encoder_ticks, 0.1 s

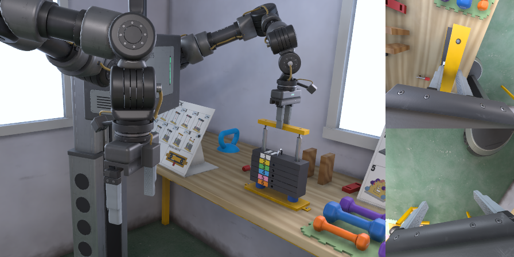R joints -13 109 8 117 -76 14 122, 353 -550 1015, 0 0 -100, 0 100 0, 110. L joints 116 17 -117 100 -68 22 -37, 529 150 1030, -1 0 -100, -47 -88 0, 29. Torso joints 744. Base. Camera 657 -1067 1308, -34 91 -25, 93 36 3
1897,3289,2136,3376,1184,2205,3435,110,3373,2244,718,3183,1276,2300,1624,29,744,0,0,2048

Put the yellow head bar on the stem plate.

1898,3289,2136,3376,1183,2204,3435,110,3367,2244,717,3184,1278,2293,1625,0,744,0,0,2048
